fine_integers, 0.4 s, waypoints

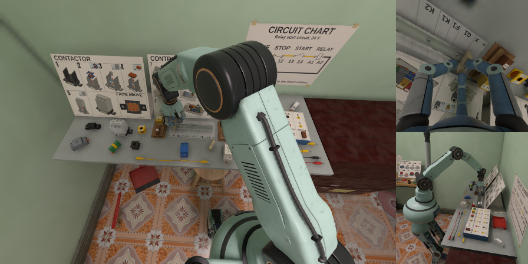R 460 345 54, 0 1 -100, 0 100 1, 21, tips 0 -19 147, 14 8 145, -18 10 145. Base. Camera 37 212 673, 51 2 -86, 4 -100 0
45992,34506,5386,-65,-31398,-99,2132,0,-1888,14659,1439,751,14483,-1827,1009,14539,0,0,0

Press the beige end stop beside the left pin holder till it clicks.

45939,34421,4400,-60,-31348,0,2551,0,-2083,14661,1974,1317,14789,-1739,1066,14811,-8,17,-1
